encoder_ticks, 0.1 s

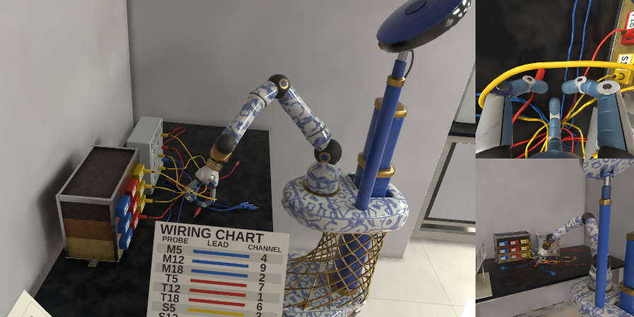R joints 33 41 58 107 119 -26 -92, 613 136 44, 46 25 -85, 80 -54 27, 25, tips 0 -21 133, 18 11 133, -18 10 133. Torso joints 468. Base. Camera 710 1411 990, -17 -85 -50, -99 15 7
2429,2520,2706,3270,3403,1751,1002,25,0,-21,133,18,11,133,-18,10,133,468,0,0,2048

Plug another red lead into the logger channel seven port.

2428,2519,2704,3270,3403,1751,1004,25,0,-21,133,17,11,133,-18,10,133,468,0,0,2048
